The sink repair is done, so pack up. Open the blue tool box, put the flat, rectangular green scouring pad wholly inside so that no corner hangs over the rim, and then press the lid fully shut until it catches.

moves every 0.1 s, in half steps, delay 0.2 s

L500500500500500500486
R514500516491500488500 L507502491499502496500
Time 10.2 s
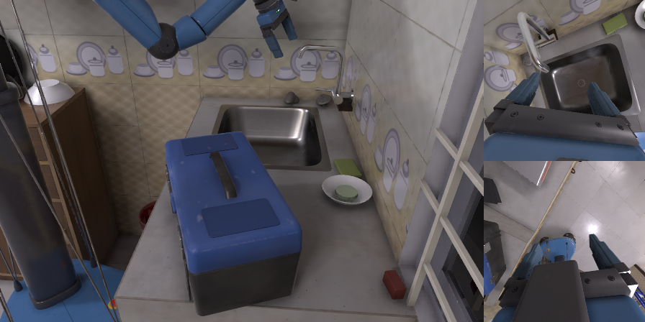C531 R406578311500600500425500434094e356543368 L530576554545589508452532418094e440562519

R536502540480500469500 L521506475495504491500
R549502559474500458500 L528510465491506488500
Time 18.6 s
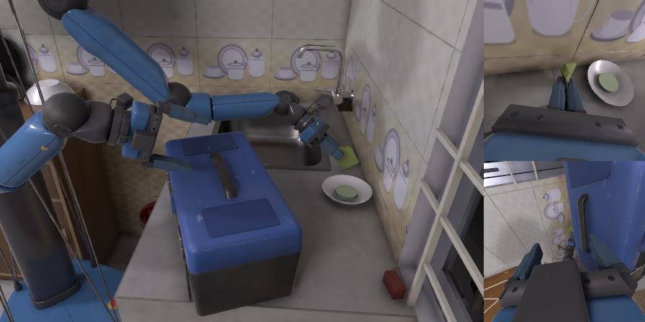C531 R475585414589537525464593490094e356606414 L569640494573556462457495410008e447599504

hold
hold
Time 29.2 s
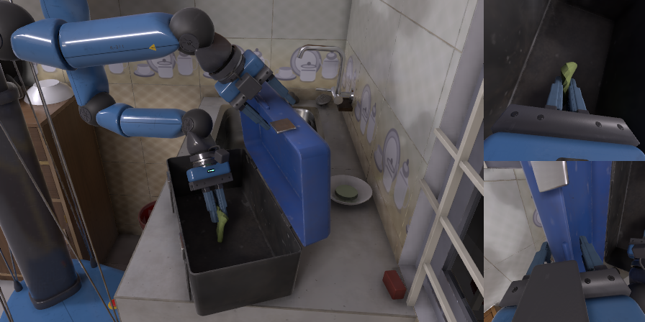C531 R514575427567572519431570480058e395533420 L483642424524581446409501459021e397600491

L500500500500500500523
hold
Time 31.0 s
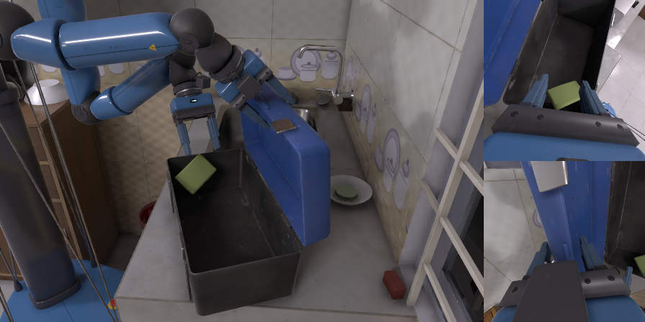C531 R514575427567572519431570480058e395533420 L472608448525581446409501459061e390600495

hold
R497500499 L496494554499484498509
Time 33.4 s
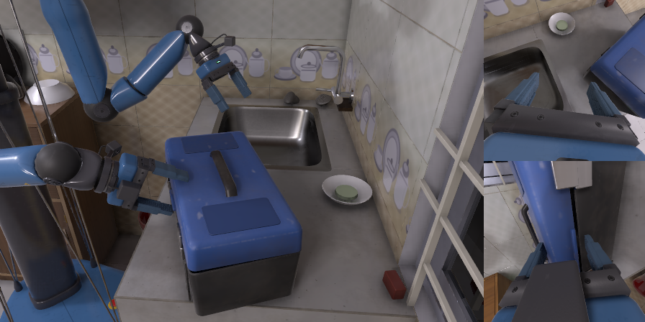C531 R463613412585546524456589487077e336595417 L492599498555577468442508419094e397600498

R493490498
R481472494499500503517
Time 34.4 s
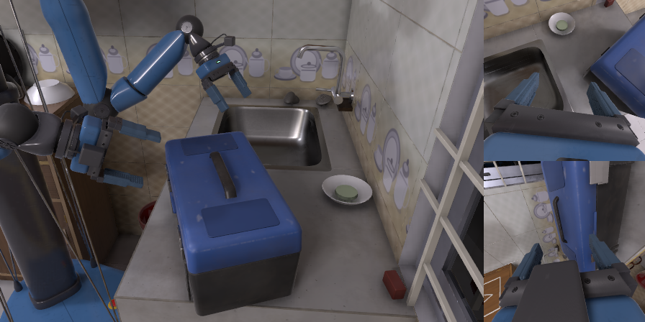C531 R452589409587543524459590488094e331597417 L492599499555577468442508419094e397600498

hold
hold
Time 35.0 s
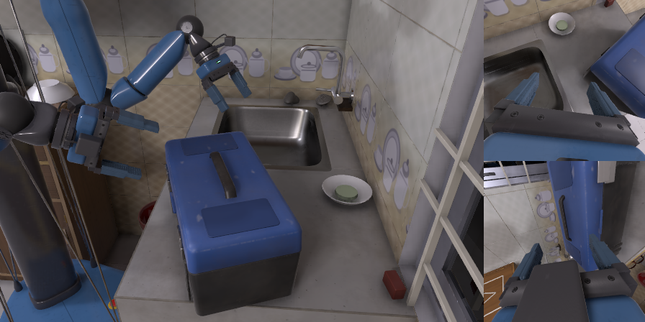C531 R452586409587543524459590488094e332597416 L492599498555577468442508419094e397600498

hold
R500500500
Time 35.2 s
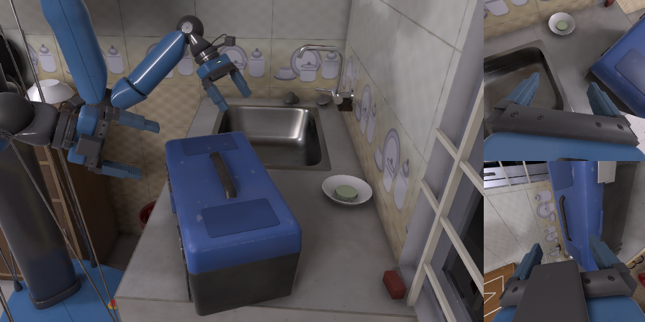C531 R452586409587543524459590488094e332597416 L492599498555577468442508419094e397600498

hold
hold
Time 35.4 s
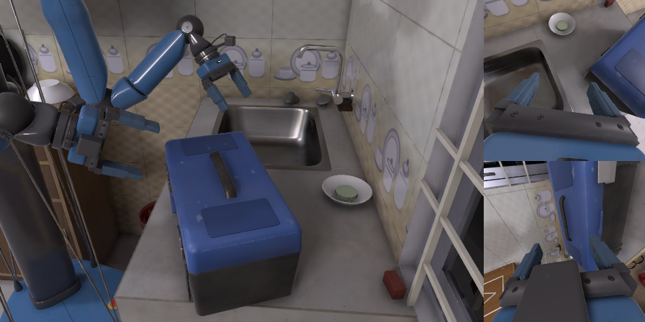C531 R452586409587543524459590488094e332597416 L492599498555577468442508419094e397600498

hold
hold
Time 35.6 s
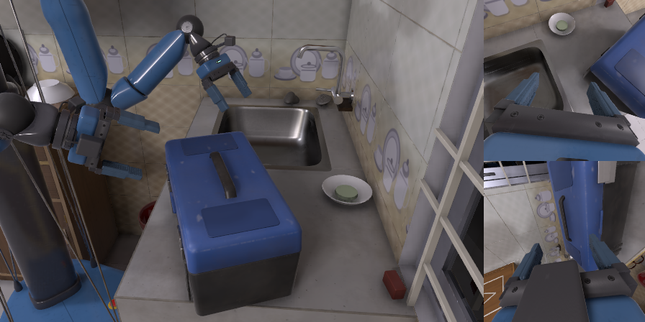C531 R452586409587543524459590488094e332597416 L492599498555577468442508419094e398600498

hold
hold
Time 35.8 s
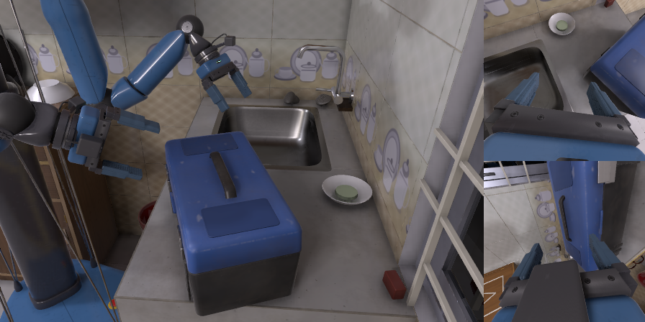C531 R452586409587543524459590488094e333597416 L492599498555577468442508419094e397600498

hold
hold
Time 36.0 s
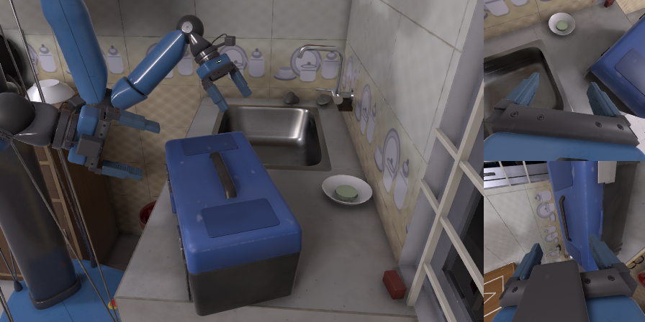C531 R452586409587543524459590488094e333597416 L492599498555577468442508419094e398600498

hold
hold
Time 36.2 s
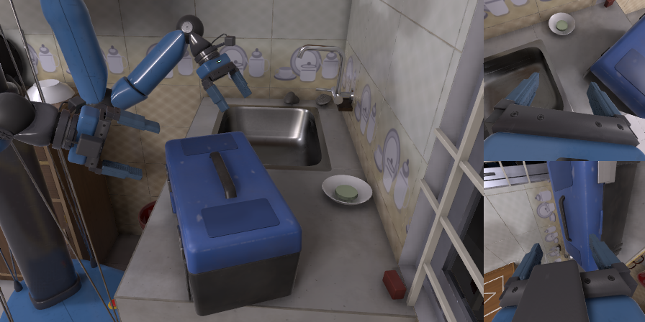C531 R452586409587543524459590488094e333597416 L492599498555577468442508419094e397600498

hold
hold
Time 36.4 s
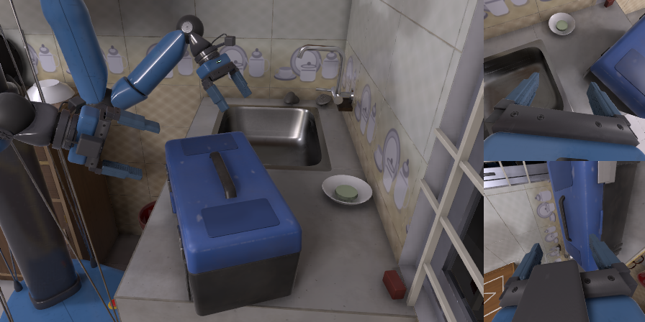C531 R452586409587543524459590488094e333597416 L492599498555577468442508419094e397600498

hold
hold
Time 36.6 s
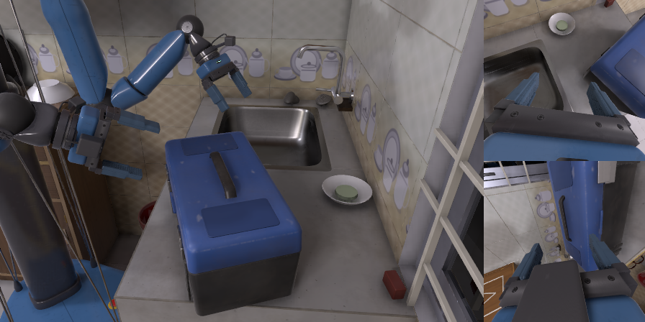C531 R452586409587543524459590488094e333597416 L492599498555577468442508419094e397600498

hold
hold
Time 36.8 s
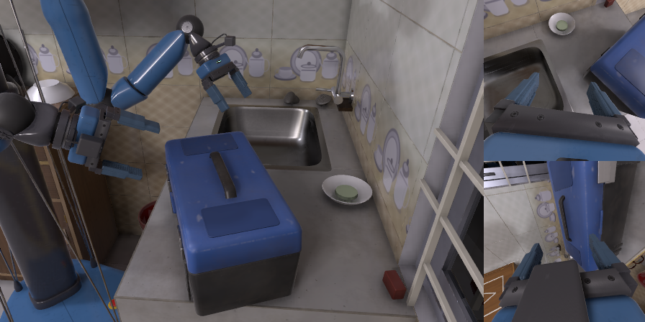C531 R452586409587543524459590488094e333597416 L492599498555577468442508419094e397600498

done
